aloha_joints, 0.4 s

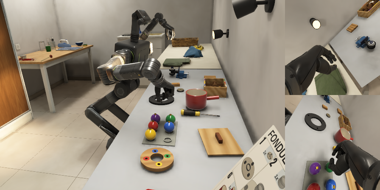R joints 89 78 -65 65 119 -99 -82, 445 -526 896, 1 0 -100, 26 97 1, 1, tips 18 35 106, 18 59 108, 7 43 74, -10 40 66, -22 39 60. L joints 103 127 -40 111 117 -101 -5, 174 519 1082, 0 0 -100, -100 0 0, 8, tips 15 -35 124, 24 -58 126, 6 -58 125, -10 -40 66, -21 -39 60. Torso joints 170. Base. Camera 766 -1478 1316, -39 85 -35, 92 39 -5
[1.789, 2.215, -0.703, 1.932, 2.035, -1.754, -0.083, 0.08, 0.015, -0.035, 0.124, 0.024, -0.058, 0.126, 0.006, -0.058, 0.125, -0.010, -0.040, 0.066, -0.021, -0.039, 0.060, 1.560, 1.356, -1.132, 1.131, 2.084, -1.724, -1.437, 0.01, 0.018, 0.035, 0.106, 0.018, 0.059, 0.108, 0.007, 0.043, 0.074, -0.010, 0.040, 0.066, -0.022, 0.039, 0.060, 0.170, 0.000, 0.000, 0.000]

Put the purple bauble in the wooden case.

[1.789, 2.215, -0.703, 1.932, 2.034, -1.754, -0.083, 0.08, 0.015, -0.035, 0.124, 0.024, -0.058, 0.126, 0.006, -0.058, 0.125, -0.010, -0.040, 0.066, -0.021, -0.039, 0.060, 1.569, 1.358, -1.119, 1.012, 2.048, -1.889, -1.650, 0.01, 0.018, 0.035, 0.106, 0.019, 0.059, 0.108, 0.007, 0.043, 0.074, -0.010, 0.040, 0.065, -0.021, 0.039, 0.059, 0.170, 0.000, 0.000, 0.000]
